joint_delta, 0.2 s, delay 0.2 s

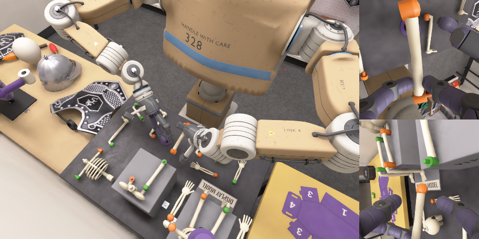R joints 84 35 -104 124 -21 -28 -95, 377 1 202, 35 74 -58, -15 -56 -81, 41, tips 0 -29 146, 0 28 147. L joints 94 26 -97 99 -54 29 -99, 319 39 199, -33 -54 -77, 9 -83 54, 8, tips 0 11 146, 0 -14 146. Torso joints 523. Base. Camera 610 195 832, -43 -27 -86, -52 85 0

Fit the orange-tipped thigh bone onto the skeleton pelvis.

R473493501482526500488490t500505500i500495500 L499501500502501497501492t500495498i500508497 B500500500
